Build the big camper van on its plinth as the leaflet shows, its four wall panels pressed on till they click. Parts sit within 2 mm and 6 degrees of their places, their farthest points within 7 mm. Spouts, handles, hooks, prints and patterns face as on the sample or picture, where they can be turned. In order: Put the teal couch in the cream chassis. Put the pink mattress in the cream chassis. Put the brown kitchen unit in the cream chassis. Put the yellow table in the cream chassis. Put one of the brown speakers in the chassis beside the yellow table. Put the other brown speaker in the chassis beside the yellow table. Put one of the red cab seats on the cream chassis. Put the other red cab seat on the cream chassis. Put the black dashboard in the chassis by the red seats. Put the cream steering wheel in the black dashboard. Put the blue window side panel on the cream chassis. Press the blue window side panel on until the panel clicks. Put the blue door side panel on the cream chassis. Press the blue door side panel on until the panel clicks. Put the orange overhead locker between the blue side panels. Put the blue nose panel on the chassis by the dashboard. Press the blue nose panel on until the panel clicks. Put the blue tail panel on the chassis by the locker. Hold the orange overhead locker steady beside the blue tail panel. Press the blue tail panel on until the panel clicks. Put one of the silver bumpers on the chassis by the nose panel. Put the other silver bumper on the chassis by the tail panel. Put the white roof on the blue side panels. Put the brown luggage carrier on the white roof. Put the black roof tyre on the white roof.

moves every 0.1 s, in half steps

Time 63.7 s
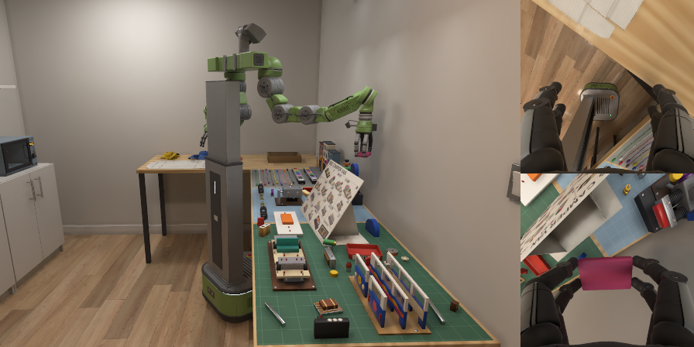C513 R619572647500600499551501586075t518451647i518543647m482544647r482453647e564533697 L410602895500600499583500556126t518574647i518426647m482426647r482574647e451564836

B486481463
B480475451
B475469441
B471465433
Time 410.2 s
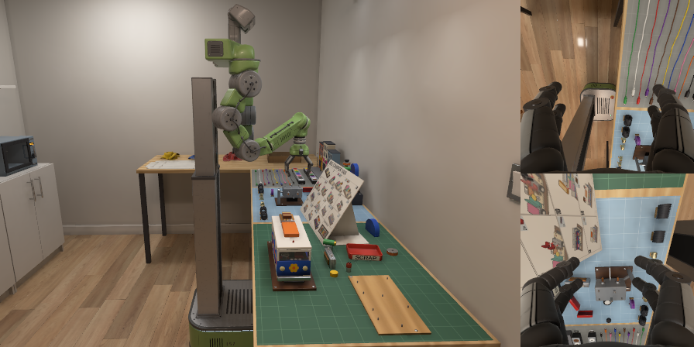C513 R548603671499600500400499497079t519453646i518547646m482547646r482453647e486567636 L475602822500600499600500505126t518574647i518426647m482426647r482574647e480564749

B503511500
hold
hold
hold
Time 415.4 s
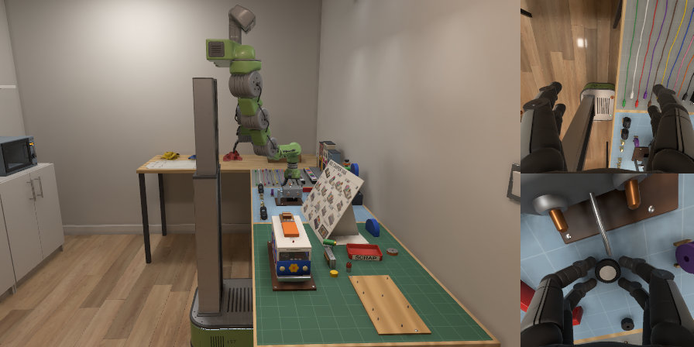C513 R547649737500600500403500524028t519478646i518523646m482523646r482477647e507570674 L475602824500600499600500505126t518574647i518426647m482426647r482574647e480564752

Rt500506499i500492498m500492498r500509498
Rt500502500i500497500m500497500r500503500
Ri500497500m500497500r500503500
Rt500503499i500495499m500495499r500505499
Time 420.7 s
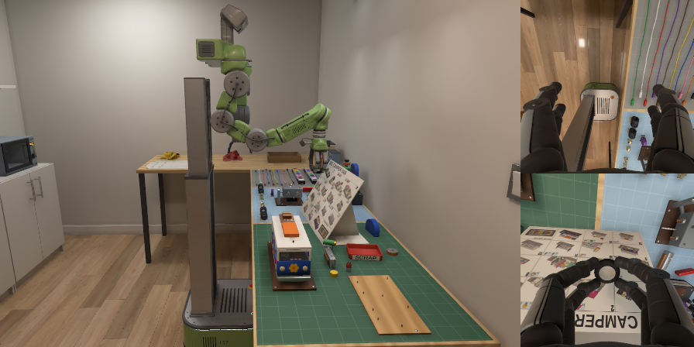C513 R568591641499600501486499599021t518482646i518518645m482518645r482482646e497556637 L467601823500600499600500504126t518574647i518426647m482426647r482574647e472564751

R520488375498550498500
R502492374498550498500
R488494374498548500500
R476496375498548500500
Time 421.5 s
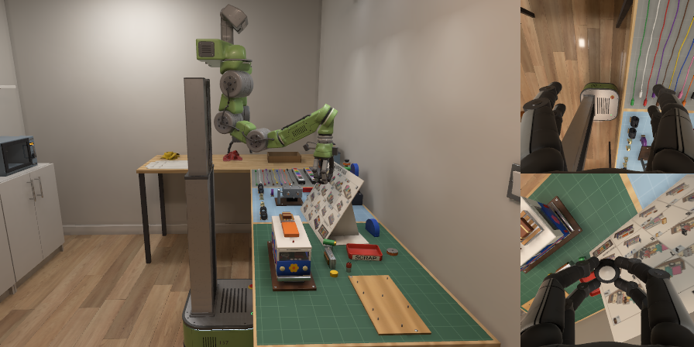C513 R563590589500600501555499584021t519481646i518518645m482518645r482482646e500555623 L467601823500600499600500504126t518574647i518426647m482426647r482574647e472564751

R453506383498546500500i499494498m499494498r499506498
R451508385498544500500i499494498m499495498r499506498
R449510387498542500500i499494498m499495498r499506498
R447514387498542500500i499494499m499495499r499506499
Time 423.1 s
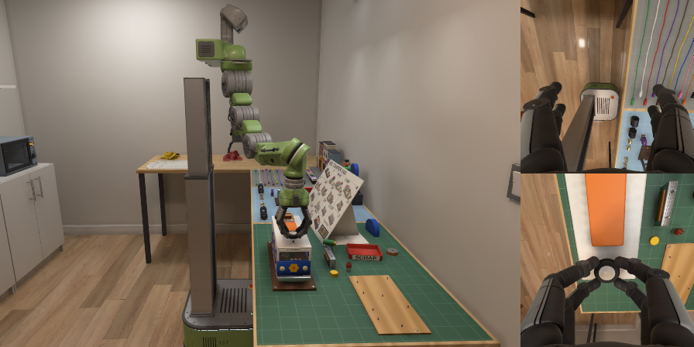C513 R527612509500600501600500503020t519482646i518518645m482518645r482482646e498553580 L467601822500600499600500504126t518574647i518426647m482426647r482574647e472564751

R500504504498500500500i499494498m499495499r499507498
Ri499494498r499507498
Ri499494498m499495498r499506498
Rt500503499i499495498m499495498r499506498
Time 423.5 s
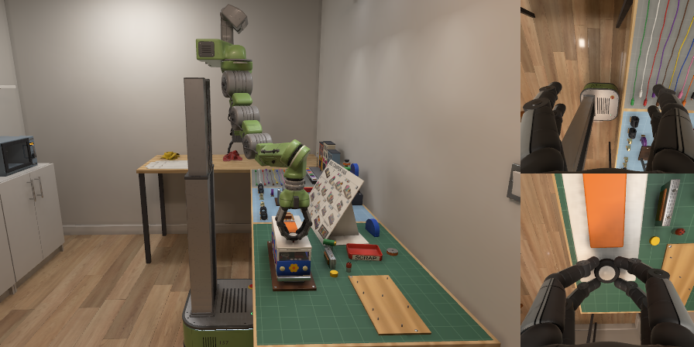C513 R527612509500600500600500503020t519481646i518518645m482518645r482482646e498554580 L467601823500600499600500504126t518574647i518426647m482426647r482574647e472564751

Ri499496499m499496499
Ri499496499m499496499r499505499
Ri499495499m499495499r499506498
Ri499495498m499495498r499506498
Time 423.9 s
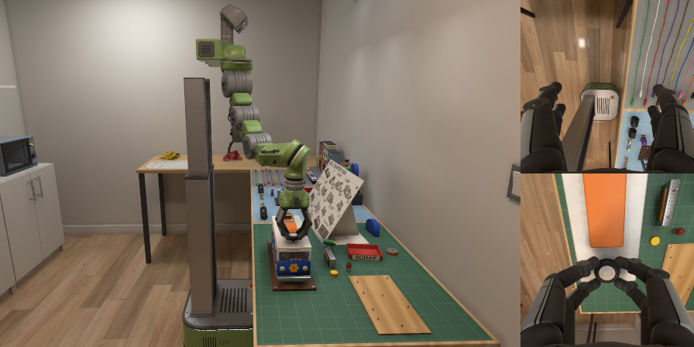C513 R527612509500600500600500503021t519482646i518518646m482518646r482482646e498554580 L467601822500600499600500504126t518574647i518426647m482426647r482574647e472564751

hold
Rt500502499i499495498r499505498
R498500502
R500504500t500503499i499495499m499495499r499506498
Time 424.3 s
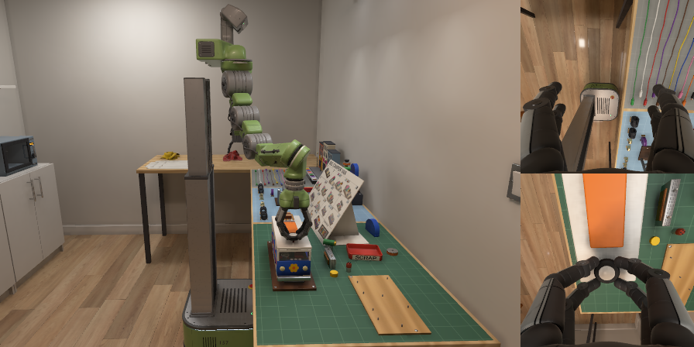C513 R527613509500600500600500503021t519481646i518518645m482518645r482481646e498554581 L467601822500600499600500504126t518574647i518426647m482426647r482574647e472564751

R500508498i499495499m499495499r499507498
R500510500m499495499r499507498
R498510502i499494498m499495498r499507498
R498508502502500500500i499494498m499495498r499506498
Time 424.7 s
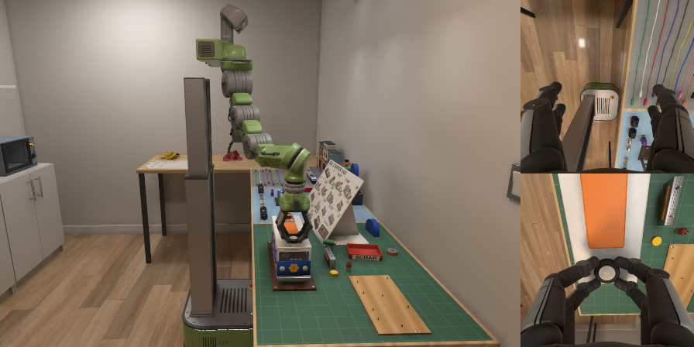C513 R527615509500600500600500503020t519482646i518518646m482518645r482482646e498554580 L467601822500600499600500504126t518574647i518426647m482426647r482574647e472564751

R498506502i499494498m499495498r499506498
Ri499495498m499496499
Rt499502500i499497499m499497500r499504499
Ri499497499r499504499
Rm499496499
Rt500501499i500498499m500498499r500502499
Rt501500500i500499500m500499500r500501500
Rt500499500i500501500m500501500r500499500
Rt500498500i500502500m500502500r500498500
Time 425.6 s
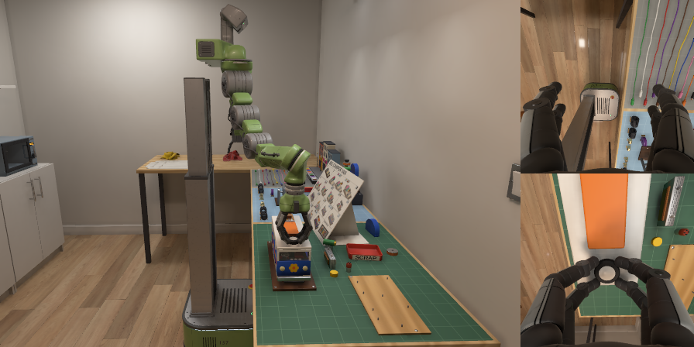C513 R527616509500600501600500503023t519481647i518519646m482519646r482480646e498553580 L467601822500600499600500504126t518574647i518426647m482426647r482574647e472564751

Rt500498500i500502500m500503500r500498500
Rt500497500i500503500m500503500r500497500
Rt500495500i500504500m500505500r500495500
Ri500504500
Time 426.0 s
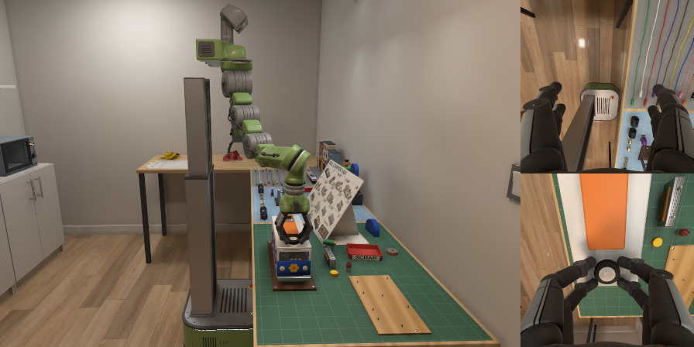C513 R527616509500600501600500503031t519476646i518523646m482524646r482476646e498554580 L467601822500600499600500504126t518574647i518426647m482426647r482574647e472564751

Ri500504501
Rr500499501
R498492500m500501501
R498478500
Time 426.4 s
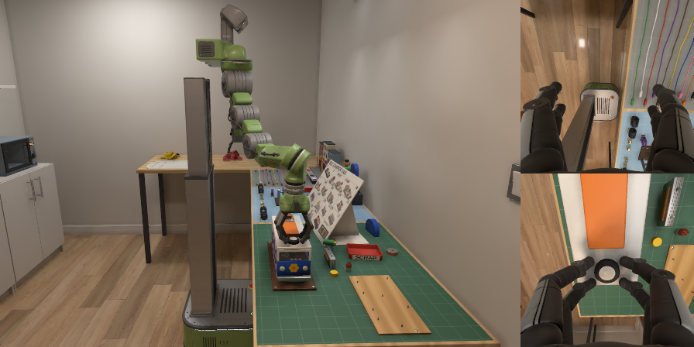C513 R527615509500600501600500503035t519475646i518526647m482526646r482474647e498553580 L467601822500600499600500504126t518574647i518426647m482426647r482574647e472564751

R500468502
R500468502
R500476502
R498488502
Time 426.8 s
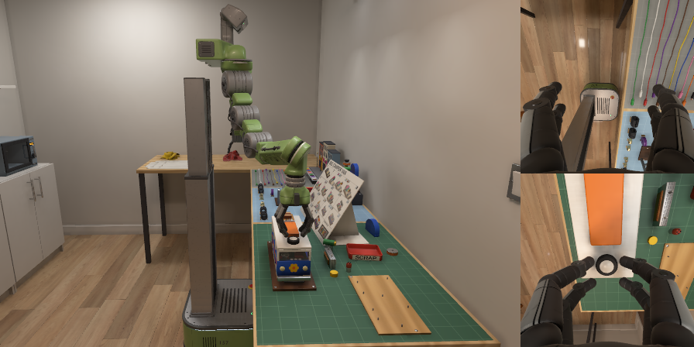C513 R527609509500600501600500503035t519475646i518526647m482526647r482474647e498553580 L467601823500600499600500504126t518574647i518426647m482426647r482574647e472564751

hold
hold
R498484502t499498500i500502500m500502500r500498500
R496466502t499492500i500508500m500507500r500492500
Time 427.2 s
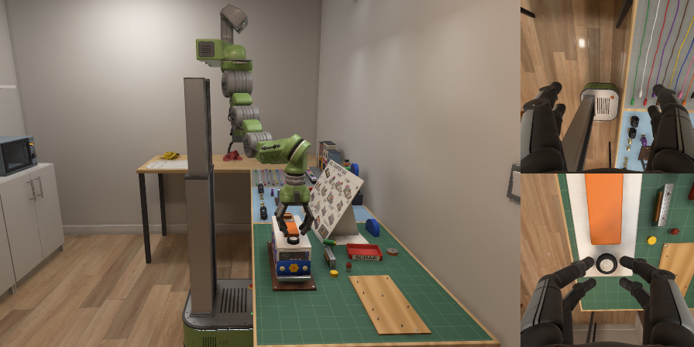C513 R527607509500600501600500503037t518473646i518527647m482527647r482474647e498552579 L467601822500600499600500504126t518574647i518426647m482426647r482574647e472564751

R486442501t500487500i500513500m500513500r500487500
R470426500t500484500i500517500m500516500r500483500
R444430499t500483500i500518500m500518500r500482500
R422450501t500482500i500518500m500518500r500481500
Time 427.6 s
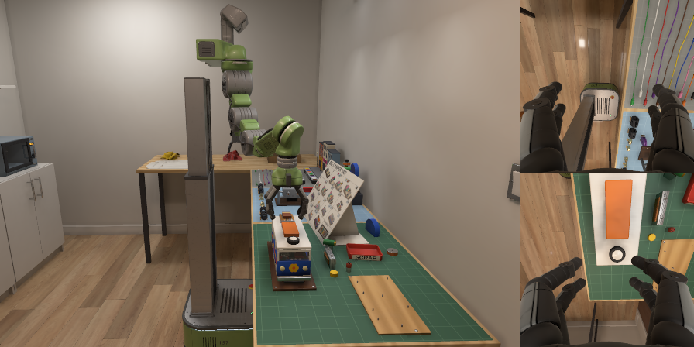C513 R519594508500600500600500503076t518454647i518546647m482546647r482454647e496550579 L467601823500600499600500504126t518574647i518426647m482426647r482574647e472564751

R418466501t500482500i500518500m500519500r500481500
R428476500500500502500t500483500i500518499m500519499r500482499
R450486499t500484500i500519499m500518499r500482499
R470492500t500487499i500514499m500514499r500486499
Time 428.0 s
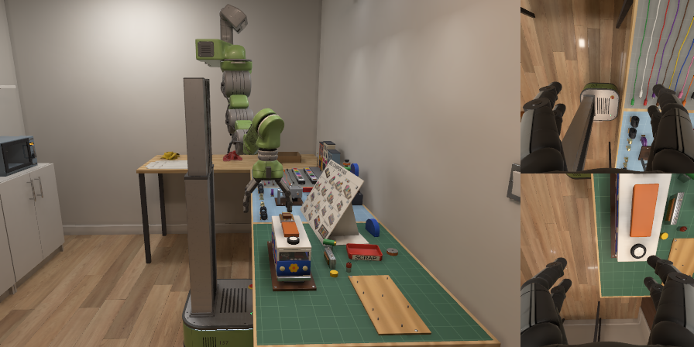C513 R505589508500600500600500503122t518431647i518569646m482569647r482431647e489550579 L467601822500600499600500504126t518574647i518426647m482426647r482574647e472564751

R486496501t500492500i500508500
Rt500497500
hold
hold
hold
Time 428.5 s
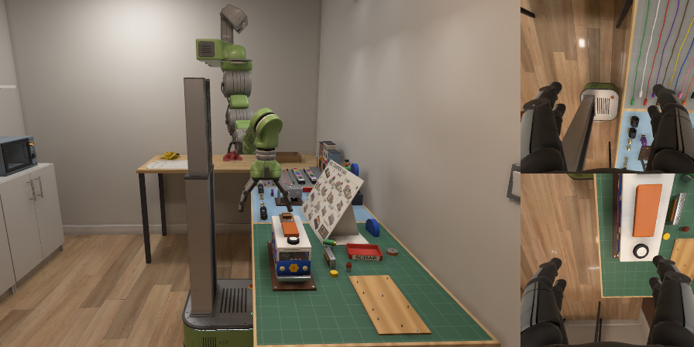C513 R505589508499600500600501503126t518426647i518574647m482575646r482426646e488550579 L467601822500600499600500504126t518574647i518426647m482426647r482574647e472564751

hold
hold
R500498504
hold
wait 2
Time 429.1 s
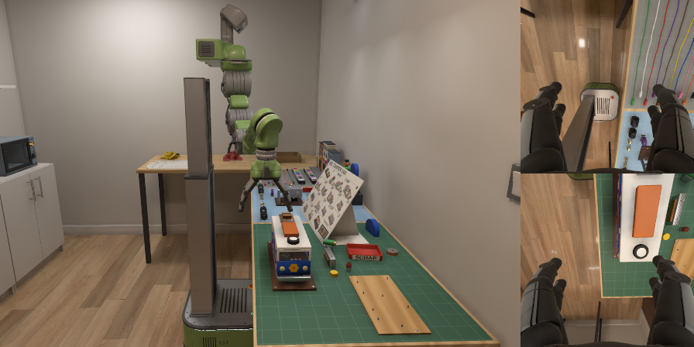C513 R505589508499600500600501503126t518426647i518574647m482575646r482426646e488550580 L467601822500600499600500504126t518574647i518426647m482426647r482574647e472564751

hold
hold
hold
hold
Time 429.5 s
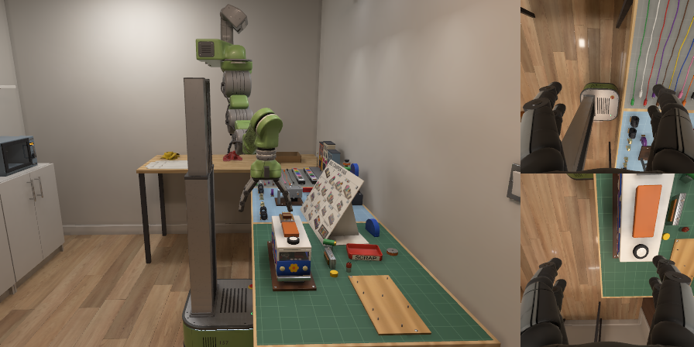C513 R505589508499600500600501503126t518426647i518574647m482575646r482426646e488550580 L467601822500600499600500504126t518574647i518426647m482426647r482574647e472564751

hold
hold
hold
hold
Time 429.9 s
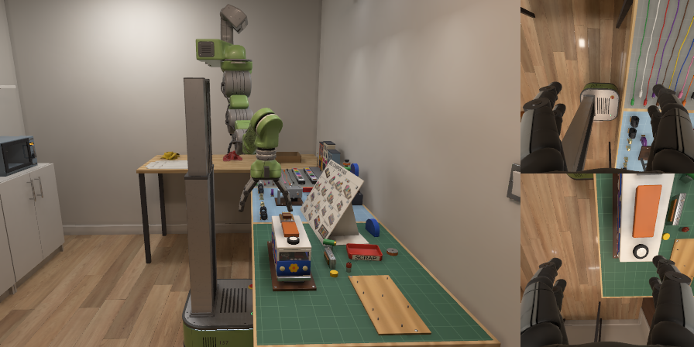C513 R505589508499600500600501503126t518426647i518574647m482575646r482426646e488550580 L467601822500600499600500504126t518574647i518426647m482426647r482574647e472564751

done
